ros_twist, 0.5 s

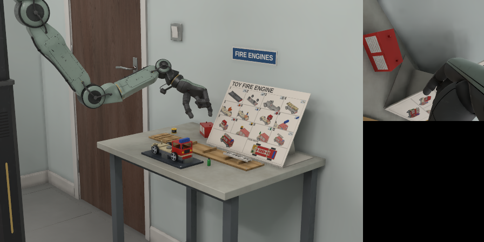R 685 -298 127, -22 -62 -75, 94 -34 1, 45, tips 19 13 149, 19 100 150, 8 52 89, -13 48 79. Base. Camera -820 -1955 648, 63 74 -24, 76 -65 0

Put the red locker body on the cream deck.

twist: {linear: {x: 0.156, y: 0.097, z: -0.047}, angular: {x: 0.07, y: -0.04, z: -0.19}}
gripper: {position: 0.045}
thumb: {thumb_x: 0.000, thumb_y: 0.000, thumb_z: 0.000}
index: {index_x: 0.000, index_y: 0.000, index_z: 0.000}
middle: {middle_x: 0.000, middle_y: 0.000, middle_z: 0.000}
ring: {ring_x: 0.000, ring_y: 0.000, ring_z: 0.000}
cmd_vel: {linear: {x: 0.000, y: 0.000}, angular: {z: 0.000}}
